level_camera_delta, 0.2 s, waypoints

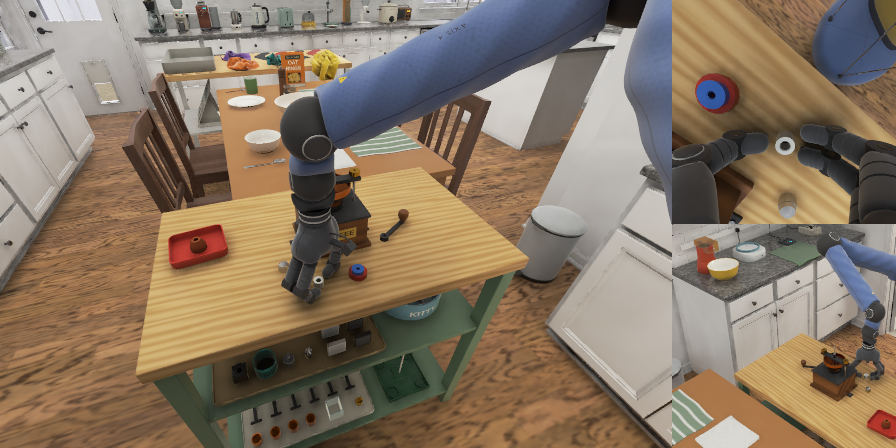R -38 521 451, 1 100 0, -59 0 -81, 34, tips 0 -29 158, 15 28 160, -15 27 160. Base. Head -3 38. Camera 525, 0 62 79, 100 0 0

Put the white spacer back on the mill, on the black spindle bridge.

R500500500500500500491t500504500i500495500m500495500 B500500500 E501500
